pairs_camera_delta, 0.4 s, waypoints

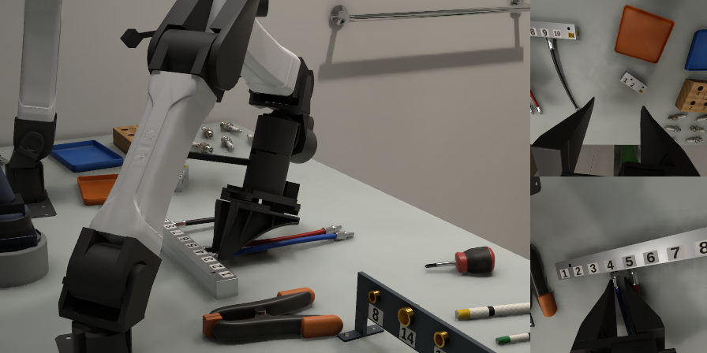R -61 100 1205, -22 98 -2, -45 -8 89, 19. L -136 -119 1450, -3 95 31, -34 -30 89, 75. Camera 1278, 2 -95 -30

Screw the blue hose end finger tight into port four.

R: position x=+3 y=+2 z=-3 rotation rx=+31.9 ry=-5.3 rz=+17.6 | L: position x=+0 y=+0 z=+0 rotation rx=+0.0 ry=+0.0 rz=+0.0
